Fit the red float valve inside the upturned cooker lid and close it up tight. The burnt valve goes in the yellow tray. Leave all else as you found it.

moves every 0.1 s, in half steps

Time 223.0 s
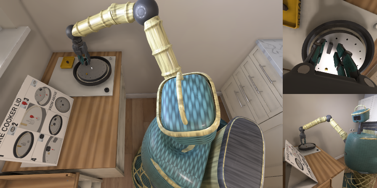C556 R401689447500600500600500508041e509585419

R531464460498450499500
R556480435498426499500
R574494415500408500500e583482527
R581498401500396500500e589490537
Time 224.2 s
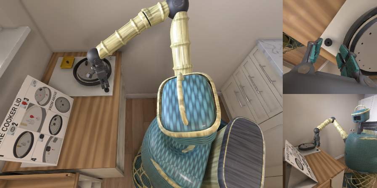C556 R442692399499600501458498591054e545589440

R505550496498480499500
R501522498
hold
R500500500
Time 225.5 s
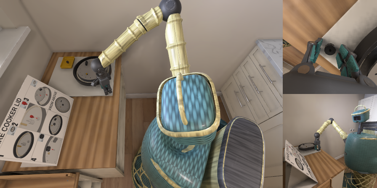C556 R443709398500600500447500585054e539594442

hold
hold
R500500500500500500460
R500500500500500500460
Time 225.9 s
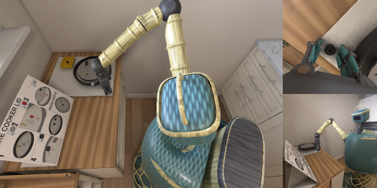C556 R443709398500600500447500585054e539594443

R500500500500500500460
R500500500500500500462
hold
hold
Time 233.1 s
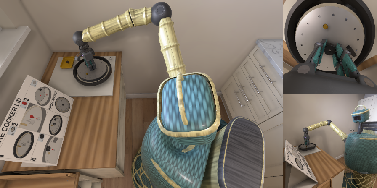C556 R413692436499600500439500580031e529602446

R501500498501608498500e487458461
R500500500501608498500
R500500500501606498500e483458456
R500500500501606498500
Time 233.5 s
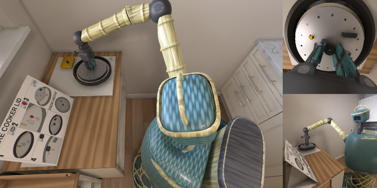C556 R413692436500600500515500599031e526593437

R498500499501608498500e479458447
R498500499501606498500
R498500499501606498500e475458441
R500500500501608498500
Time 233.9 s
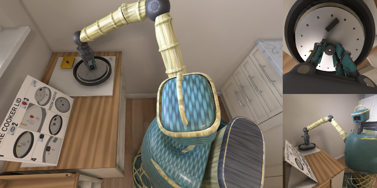C556 R413692436500600500587500549031e521584426

R500500500501608498500e470462434
R500500500501606498500
R500500500503608499500e465466426
R500500500504604497500
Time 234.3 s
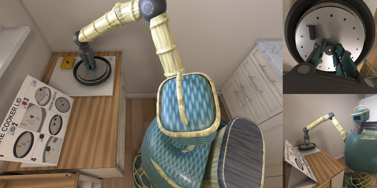C556 R413692436500600500596500472031e515576411

R500498500501582498500
R500498500501556498500
R500498500501530498500
hold
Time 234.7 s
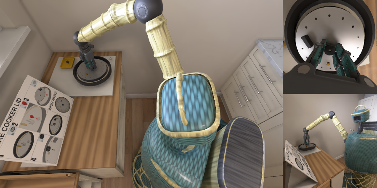C556 R413693436500600500580500440031e510573401

hold
R500498500501498498513
R500498500501490498500
R500500500501468498500e512508527
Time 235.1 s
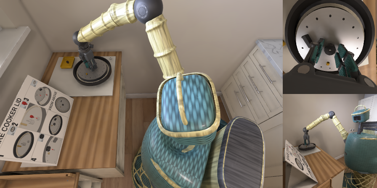C556 R413692436500600500583500445044e510573401

R500502500500446500500
R500500500498420499500
R499500497498402499500e533528568
R499500497500394500500
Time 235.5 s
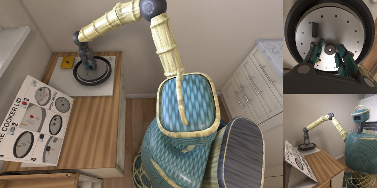C556 R413692436500600500600500504044e516577413

R502502501500392500500e533538573
R500500500500392500500
R500500500498394499500
R501500498498394499500e526544562
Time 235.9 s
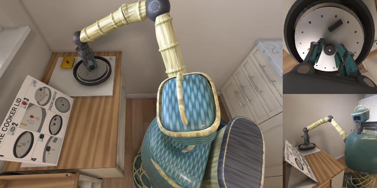C556 R413692436501600500567499575044e522585427

R499500497498392499500
R500500500499392502500e520546554
R498500499499394502500
R501500498498392499500e515546547
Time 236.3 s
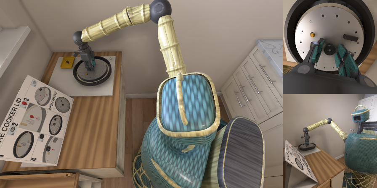C556 R413692436500600500492500600044e527595439

R501500498498394499500
R498500499500394500500e511544538
R499500497500394500500
R501500498500394500500
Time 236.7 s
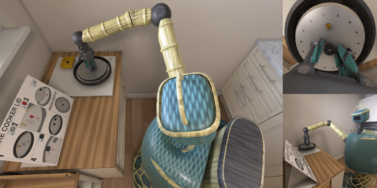C556 R413692436500600500423500564044e529604447

R500500500498392499500e508540532
R501500498498392499500
R498500499500392500500e506538526
R499498497499394502500
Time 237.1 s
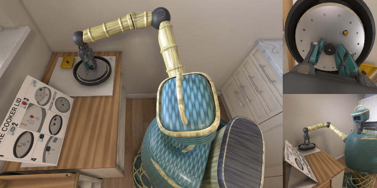C556 R413692436500600500401500489044e530612453

R501500498498394499500
R500500500498392499500e501532519
R498500499500398500500
R500500500499422502500
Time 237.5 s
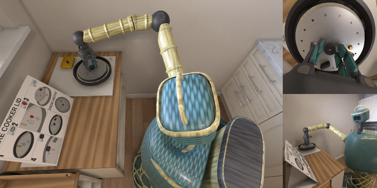C556 R413692437500600500436500423044e530618457

R501500498500452500460e500518509
R499498497500478500460
R498500499500500500460
R501500498500530500468
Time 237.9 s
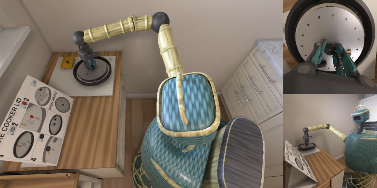C556 R413692437500600500445500417031e530621458

R501500498500556500500
R501500498500580500500e500478488
R501500498500598500500
R501500498500606500500e498472483
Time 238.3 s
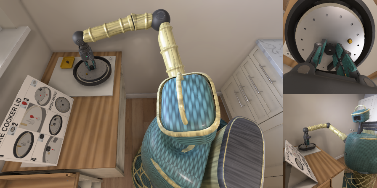C556 R413692437500600500406500465031e530616455

R501500498502608501500
R501500498502606501500e495468479
R501500498503608499500
R501500498503606499500e494464474
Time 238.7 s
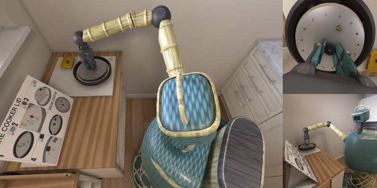C556 R413692436500600500410500543031e530609451

R501500498503606499500
R501500498500606500500
R501500498503606499500e490460467
R501500498503606499500
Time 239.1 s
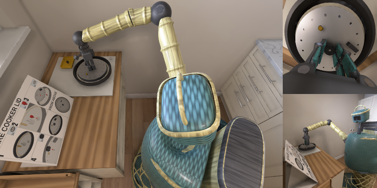C556 R413692436500600500467500594031e528601445

R501500498501608498500
R500500500501608498500e484456455
R500500500503606499500
R500500500503606499500e479458450
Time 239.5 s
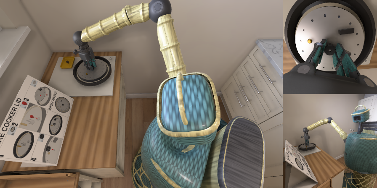C556 R413692436500600500544501590031e525591435

R501500498501608498500
R500500500501606498500e473458440
R500500500501606498500
R500500500501608498500e467460434
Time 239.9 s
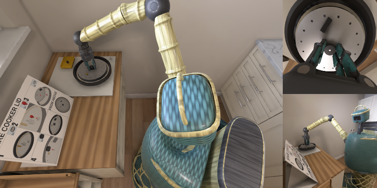C556 R413693436499600499595501530031e521583423

R500500500502606496500
R500500500502606496500e462466427
R500500500502602496500
R500500500501582498500e468480442
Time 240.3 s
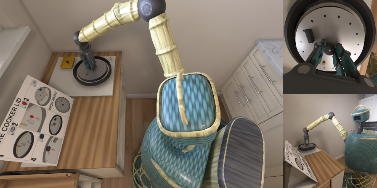C556 R413693436499600499590500456031e514575409

R500500500501558498500
R500500500501530498500
hold
hold
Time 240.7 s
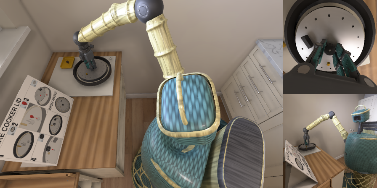C556 R413693436500600500580500440031e511573403

R500500500501496498513
R500500500501490498500
R501500498500470500500
R501500498500446500500e522514544
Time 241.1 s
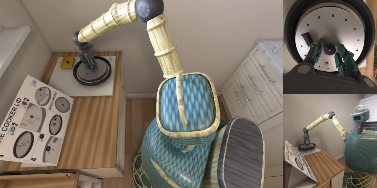C556 R413693436500600500588500453044e512574404

R500500500500420500500
R499500502498402499500
R500500500498394499500e533536573
R501500498500392500500
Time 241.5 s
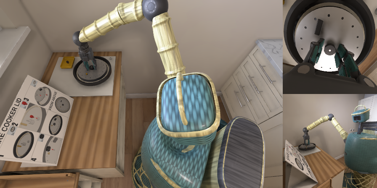C556 R413693436500600500597500524044e518580418

R500500500500392500500e531542569
R499500497500394500500
R500502500498392499500
R500500500498392499500e521546557
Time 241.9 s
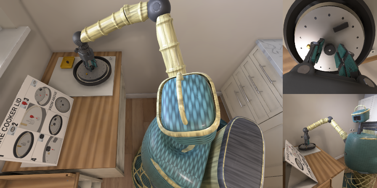C556 R413693436500600500550500587044e523588431

R499500497498392499500
R501500498499394502500e519546549
R498500499499394502500
R500498500500392500500e512544541
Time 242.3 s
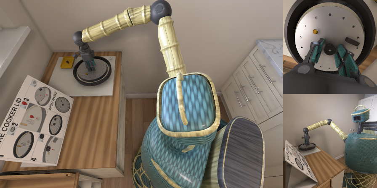C556 R413692436500600500473500596044e527598442

R498500499500392500500
R501500498498394499500e509542534
R501500498498394499500
R500500500500394500500e505540528
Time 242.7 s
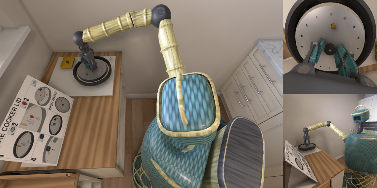C556 R413693436500600500412500548044e529607449

R498500499500392500500
R501500498500392500500
R501500498500392500500e505534523
R501500498498392499500
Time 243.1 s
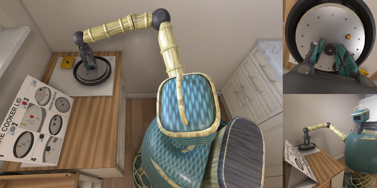C556 R413692436500600501405500469044e530614455

R498500499498394499500
R498500499498398499500e502532517
R499498497499420502500
R500500500500450500460
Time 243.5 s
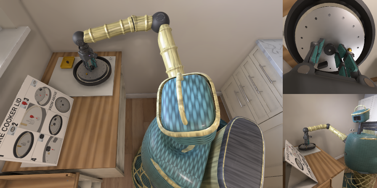C556 R413692436500600500440500420044e530620458

R500500500500478500460
R499500497500500500460
R501500498500530500469
R501500498500556500500e500490496
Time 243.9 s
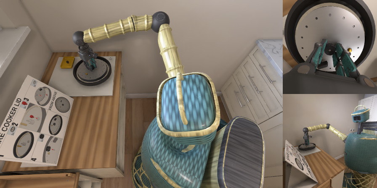C556 R413692437500600500441500419031e530620458

R501500498500580500500
R501500498500598500500
R501500498502606501500e498470483
R501500498502606501500
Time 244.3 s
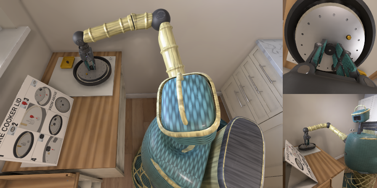C556 R413692437500600500401500484030e530615455

R501500498500608500500e495468479
R501500498501606498500
R501500498501606498500e493466476
R501500498501608498500
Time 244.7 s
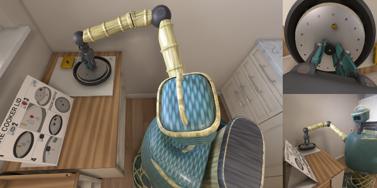C556 R413693437500600500420500560030e530608450

R501500498501608498500e491462470
R501500498501606498500
R501500498501606498500e488460464
R501502498501606498500
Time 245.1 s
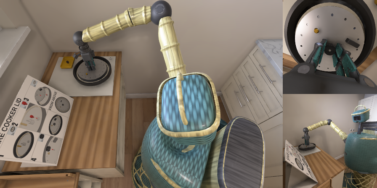C556 R413693436499600500487500599030e528599443

R500502500501606498500e483458456
R500502500501606498500
R500502500501606498500e478458452
R500502500501606498500
